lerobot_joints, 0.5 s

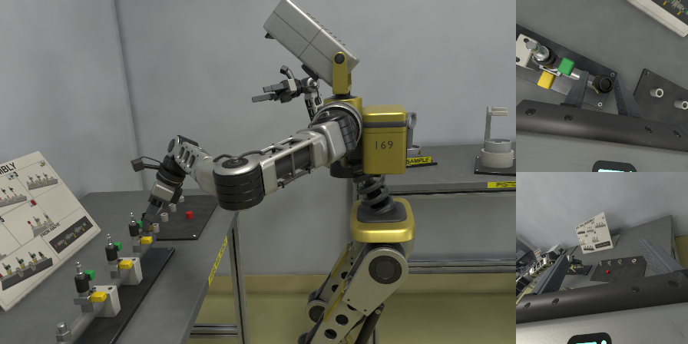R joints 13 41 51 134 -79 82 13, 351 -305 348, 77 63 -7, 58 -74 -34, 110. L joints 75 62 -75 113 -126 80 73, 515 302 100, 53 15 -83, 36 -93 6, 42. Torso joints 385. Base. Camera -28 1153 472, 26 -93 -27, -96 -25 -7
{"right_j1.pos": 13.0, "right_j2.pos": 41.3, "right_j3.pos": 50.5, "right_j4.pos": 133.8, "right_j5.pos": -79.1, "right_j6.pos": 81.5, "right_j7.pos": 12.8, "right_grip.pos": 100, "left_j1.pos": 74.9, "left_j2.pos": 62.2, "left_j3.pos": -75.0, "left_j4.pos": 112.7, "left_j5.pos": -126.3, "left_j6.pos": 80.0, "left_j7.pos": 73.1, "left_grip.pos": 38, "t1.pos": 385.4, "forward.pos": 0.0, "left.pos": 0.0, "turn_left.pos": 0.0}

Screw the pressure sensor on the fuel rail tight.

{"right_j1.pos": 13.0, "right_j2.pos": 41.3, "right_j3.pos": 50.5, "right_j4.pos": 133.8, "right_j5.pos": -79.1, "right_j6.pos": 81.5, "right_j7.pos": 12.8, "right_grip.pos": 100, "left_j1.pos": 78.4, "left_j2.pos": 54.2, "left_j3.pos": -72.2, "left_j4.pos": 96.3, "left_j5.pos": -108.8, "left_j6.pos": 91.8, "left_j7.pos": 70.9, "left_grip.pos": 38, "t1.pos": 385.4, "forward.pos": 0.2, "left.pos": 0.0, "turn_left.pos": 0.0}
